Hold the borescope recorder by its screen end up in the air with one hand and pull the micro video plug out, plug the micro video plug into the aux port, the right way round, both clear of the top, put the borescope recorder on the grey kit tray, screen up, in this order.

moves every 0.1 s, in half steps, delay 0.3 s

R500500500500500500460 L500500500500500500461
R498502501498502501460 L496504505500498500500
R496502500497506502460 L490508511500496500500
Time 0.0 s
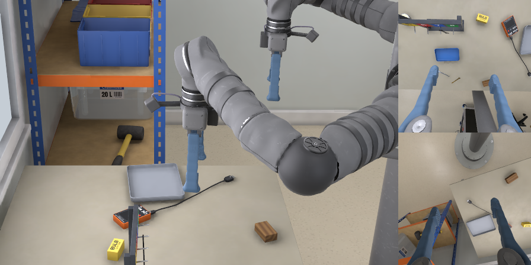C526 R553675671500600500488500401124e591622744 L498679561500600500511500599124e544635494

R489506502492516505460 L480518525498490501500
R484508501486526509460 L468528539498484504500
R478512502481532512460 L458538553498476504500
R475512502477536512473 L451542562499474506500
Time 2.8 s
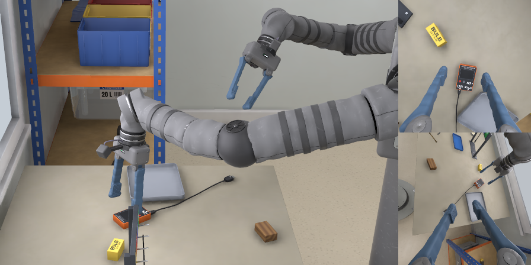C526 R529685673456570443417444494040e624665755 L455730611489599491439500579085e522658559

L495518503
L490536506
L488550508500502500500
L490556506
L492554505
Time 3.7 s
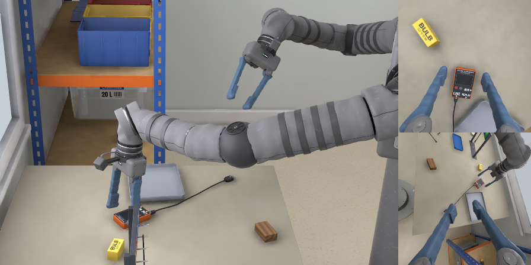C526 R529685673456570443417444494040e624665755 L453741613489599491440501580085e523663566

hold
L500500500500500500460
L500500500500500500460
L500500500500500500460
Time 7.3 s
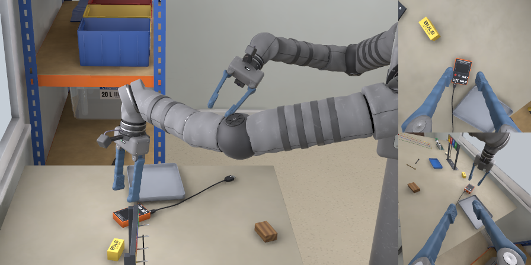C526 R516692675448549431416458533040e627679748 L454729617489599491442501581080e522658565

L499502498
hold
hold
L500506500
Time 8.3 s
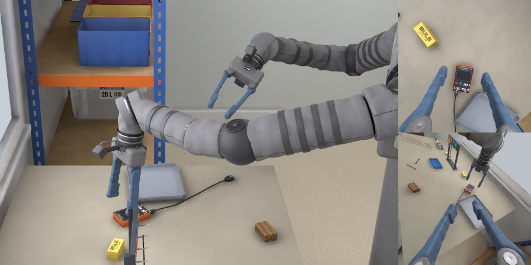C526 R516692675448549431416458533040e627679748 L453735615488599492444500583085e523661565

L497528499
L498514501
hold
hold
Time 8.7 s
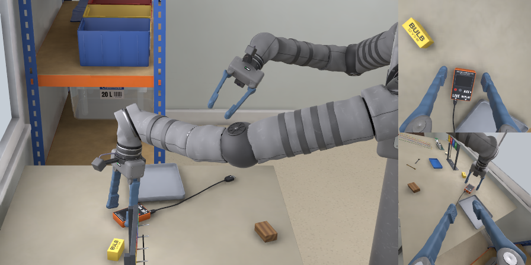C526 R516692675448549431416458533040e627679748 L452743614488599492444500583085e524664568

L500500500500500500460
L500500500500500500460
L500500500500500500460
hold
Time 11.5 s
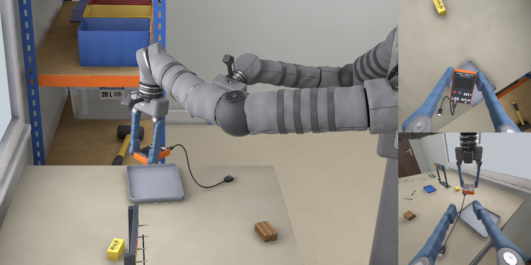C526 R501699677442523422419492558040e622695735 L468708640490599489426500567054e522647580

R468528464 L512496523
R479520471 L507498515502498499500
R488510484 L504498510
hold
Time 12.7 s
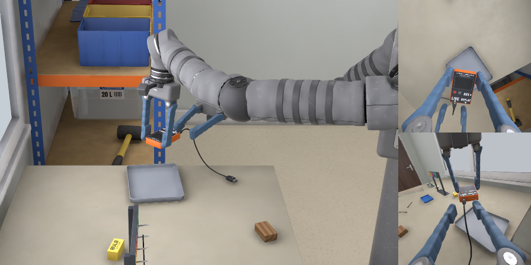C526 R492706669440517422420500560040e614699726 L473705650491599489421500561054e523645587

hold
hold
hold
hold
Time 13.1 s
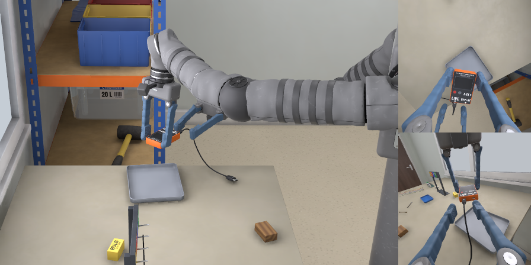C526 R492706669440517422420500561040e614699726 L473705650491599489421500561054e523645587

hold
hold
hold
R498500497500500500486
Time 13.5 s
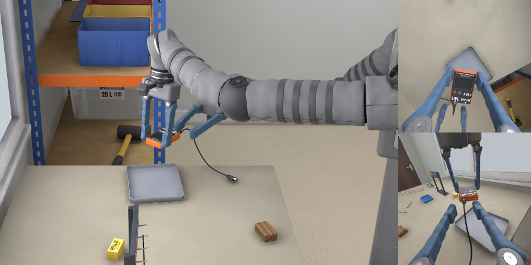C526 R492706669440517422420500561040e614699726 L473705650491599489421500561054e523645587

R494500490
R487500483502502499500
R483500477
R484500479
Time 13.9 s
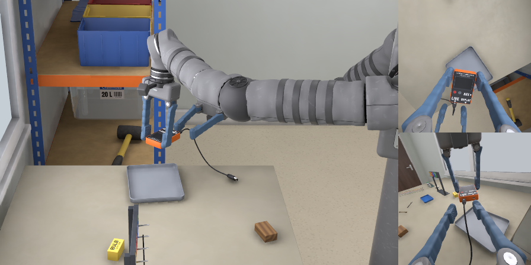C526 R492706669440517422420500561040e614699725 L473705650491599489421500561054e523645587

R488500484
R492500491
hold
hold
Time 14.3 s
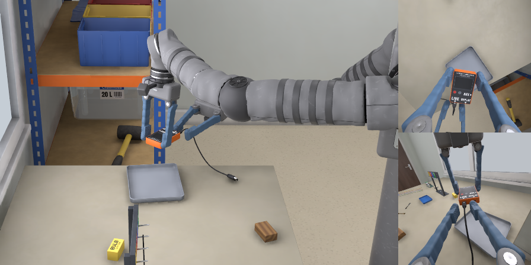C526 R489706666440518422421500561026e612699724 L473705650491599489421500561054e523645587

R500502500500500500474
hold
hold
hold
hold
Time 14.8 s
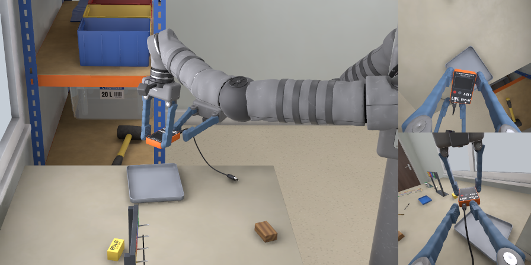C526 R488707664440518422421500561026e611699723 L473705650491599489421500561054e523645587

hold
hold
hold
R502498503
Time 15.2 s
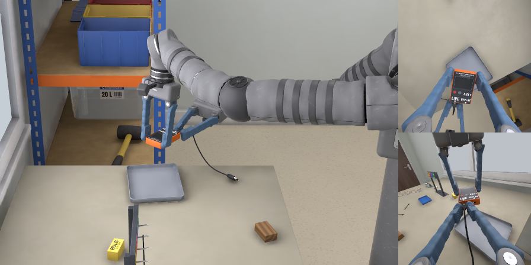C526 R488707664440518422421500561009e611699723 L473705650491599489421500561054e523645587

R504498507
R511500514
R516500521
R519500526 L497500495
R521500529500498500500 L495500492498502501500
R520500520500494500500 L502500499500510500500
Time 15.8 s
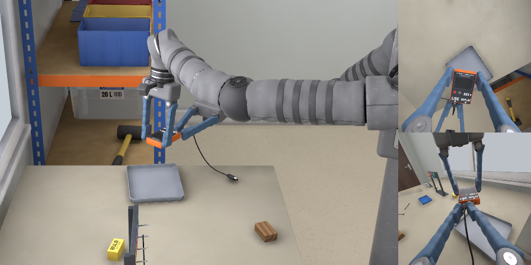C526 R489706665440518422421500561009e612699724 L474705651492599490421500561054e524645587

R516500514500488500500 L503500501500520500500
R511500507500482500500 L504500500500530500500
R508500502500476500500 L506500498500538500500
R505500497500474500500 L509500499500544500500
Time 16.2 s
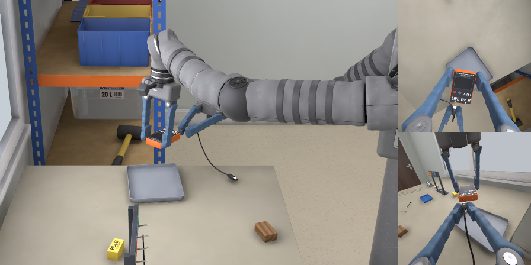C526 R493707670441518421420500560009e614698727 L473705650491599489423500564054e523646586

R503498493499474498500 L509500499500546500500
R502498492499474498500 L509500499500546500500
R499500491500474500500 L509498499500546500500
R498500489500472500500 L509498499500546500500
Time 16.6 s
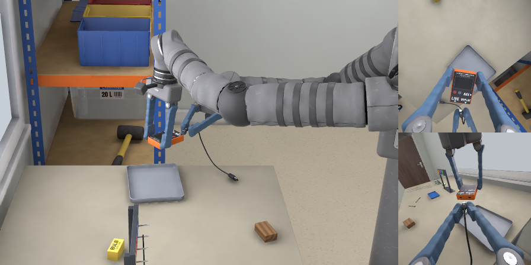C526 R494707670451518415413500550009e610695727 L474705650489599491437500577054e523647583

R497500488500472500500 L510500501500546500500
R496500486500472500500 L513500501499546498500
R495500484500474500500 L513500501499546498500
R493500481502474499500 L514498500500546500500
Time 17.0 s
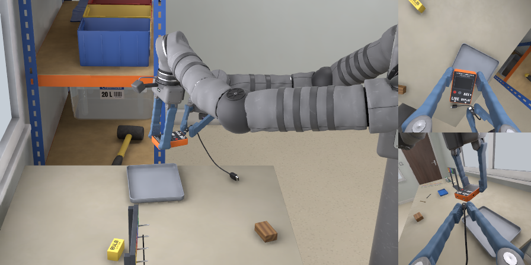C526 R494707668467517407406500534009e597688725 L476705650486599495464500593054e522650578

R492500479502474499500 L514500500500544500500
R492498477503478501500 L513500501500538500500
R495498477501484502500 L508500502500528500500
R498498482501490502500 L506500501500518500500
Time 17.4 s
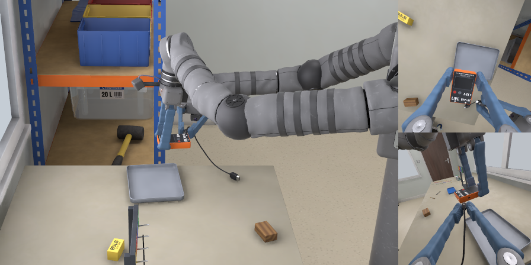C526 R493707665482517403402500518009e585680719 L478705650485599499492500600054e522652575

R499500487
hold
hold
hold
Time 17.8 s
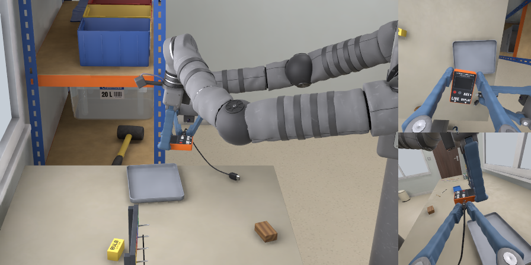C526 R492706662491517402400499509009e578675714 L480705650485599501508500600054e522653573

R499500498
R500500496
R500500493
R499502491
R500502493
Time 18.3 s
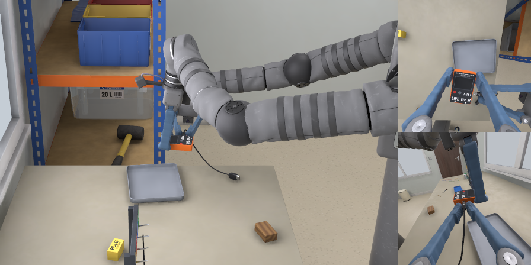C526 R492707661491518402400499509009e578675713 L480705650485599501508500600054e522653573

R500502493
hold
hold
hold
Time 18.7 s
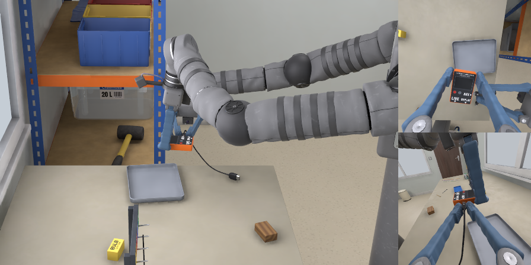C526 R492707660491518402400500509009e578676713 L480705650485599501509500600054e522653573

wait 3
R500500496
R499500491
R499500487
R498500482499502498500 L501498502
R499500479
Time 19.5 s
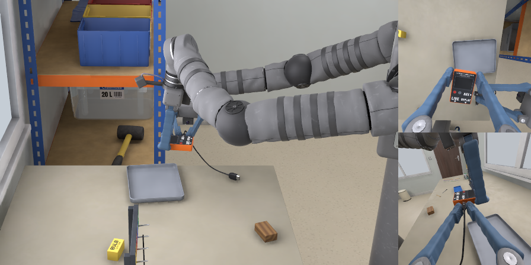C526 R492707659491518402400499509009e578676713 L480705650485599501509500600054e522653573

R499498477498504501500
R497498473498502501500
R499498472498502501500
R498500475
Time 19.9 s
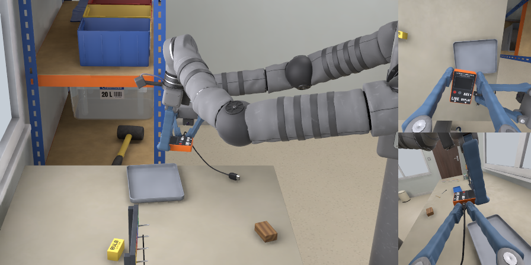C526 R492707658490517402401500510009e580678714 L480705649485599500510501600054e521653573

R500500481
R500500493500498500500
R502500503502496499500
R502500511503494501500
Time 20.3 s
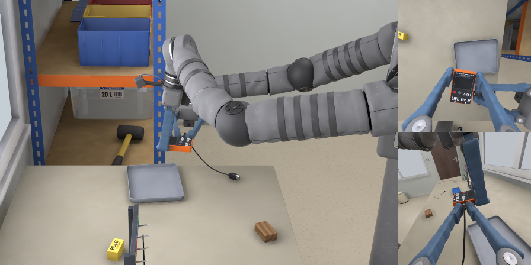C526 R492707656488516402401500512009e581679714 L479705649485599500511502599054e521653573

R501500516
R500500512
hold
hold
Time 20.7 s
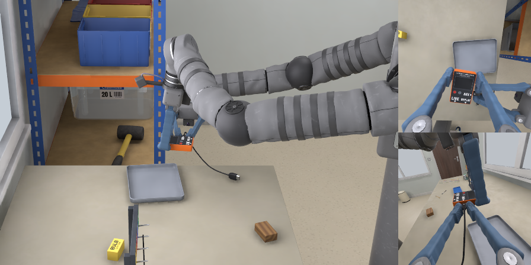C526 R492707658491517402400500509009e579677713 L480705650485599501509500600054e522653573

hold
R500500504500500500510
R500500504500500500509
hold
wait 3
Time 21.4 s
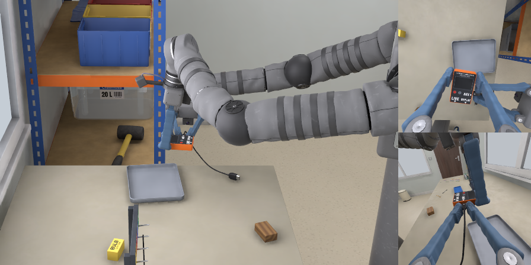C526 R492707659492517402400499508009e578676713 L480705651485599501508500600054e522653574

R499498503
R501496509
R503486519 L498500501
R505472535
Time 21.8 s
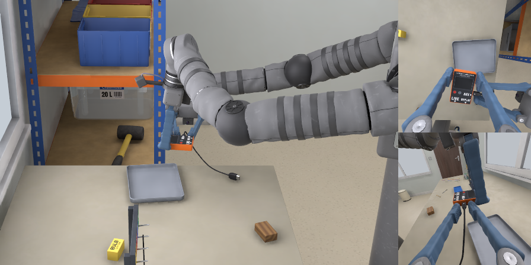C526 R492707659491517402400499509018e578676713 L480705650485599501508500600054e522653573

R512454549 L491506508
R524442563 L477516517500498500500
R537434569500500500532 L464536525500496500500
R545436571 L452556533500494500500
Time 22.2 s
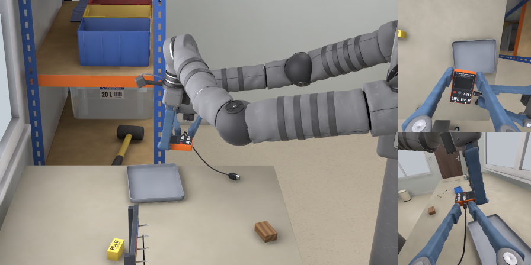C526 R493703664491517402400500509018e580675717 L479705651485599501508500600054e522653574

R544446562 L450578534500494500500
R536462546 L453596530501494502500
R524478527499498498500 L460604523500494504500
L472602515500496504500
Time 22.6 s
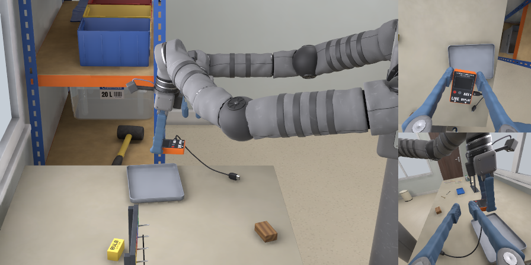C526 R499692676491518402400499509042e588673729 L472714656487599500505501600054e525655585

L483584511
L492562505
R500500500 L495536503
L498518501
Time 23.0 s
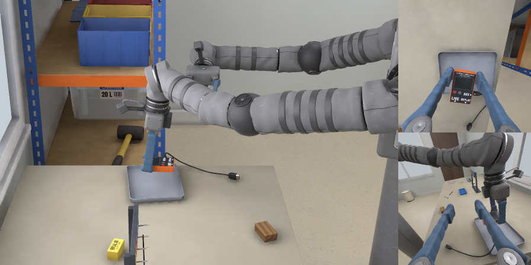C526 R502689680491518402400500509050e591672732 L467731659486599500503501600054e530658596

hold
hold
hold
L500502500
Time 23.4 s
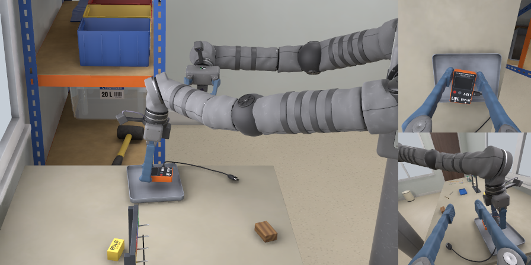C526 R502689680492518402400500508050e590672732 L466736659485599500503501600054e532660598

L500508500
L500516500
L500524500
L500528500
L500528500
